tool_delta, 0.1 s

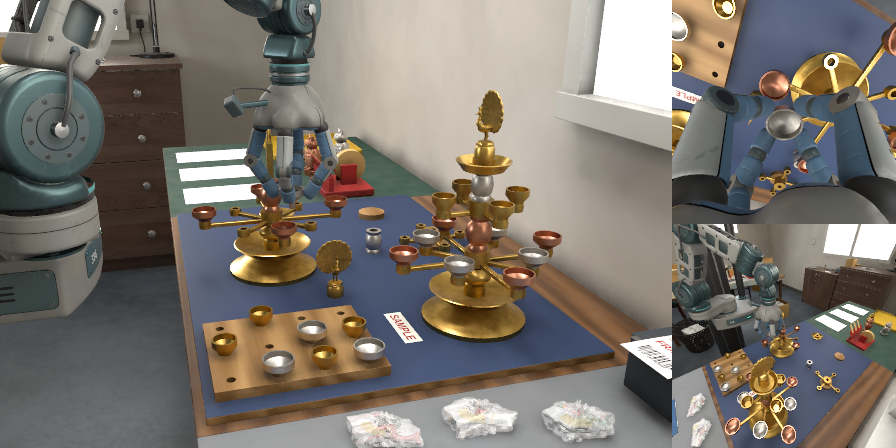R -69 277 962, -1 100 0, 10 0 99, 35, tips 0 -27 157, 27 0 157, 0 28 157, -27 0 157. Base. Camera 460, 0 33 94, 100 0 0

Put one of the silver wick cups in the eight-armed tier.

R483538508499499491485t500506498i489500496m500488495r511500495 B500500500
